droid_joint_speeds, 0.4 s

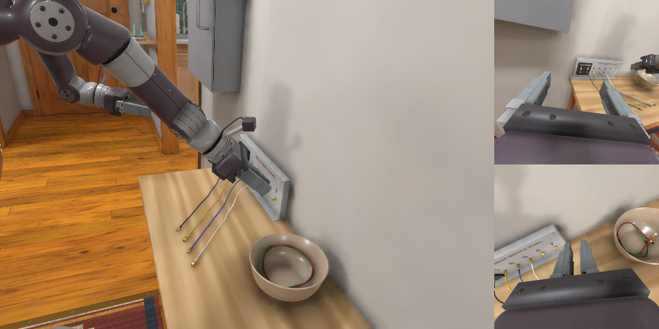R joints -2 25 51 62 78 -20 121, 649 -247 125, 68 -32 -66, -43 -90 -1, 17. L joints 21 -2 77 85 -53 -67 -162, 520 193 186, 88 -44 -18, -44 -90 4, 94. Torso joints 698. Base. Camera 280 -774 499, 47 76 -45, 87 -49 7

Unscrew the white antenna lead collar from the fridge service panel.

[-0.27, 0.27, 0.00, -0.35, -0.19, 0.17, 0.03, 0.82, 0.00, 0.00, 0.00, 0.00, 0.00, 0.00, 0.00, 0.00, 0.000, 0.000, 0.000, 0.000]
